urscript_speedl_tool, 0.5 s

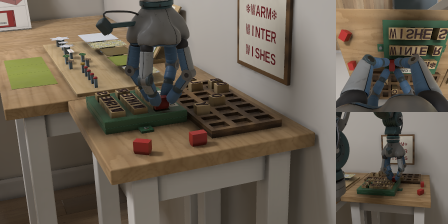R -24 282 920, 0 100 0, 41 0 91, 24, tips 0 -22 157, 22 0 157, 0 21 157, -21 0 157. Base. Camera 337, -1 33 94, 100 4 0

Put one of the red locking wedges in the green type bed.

speedl(in_tool([0.000, 0.000, 0.006, 0.00, 0.00, 0.00]), a=5)
rq_move(241)
set_thumb([0.000, -0.004, 0.004])
set_index([0.008, 0.000, 0.004])
set_middle([0.000, 0.008, 0.003])
set_ring([-0.006, 0.000, 0.004])
set_base([0.000, 0.000, 0.000])
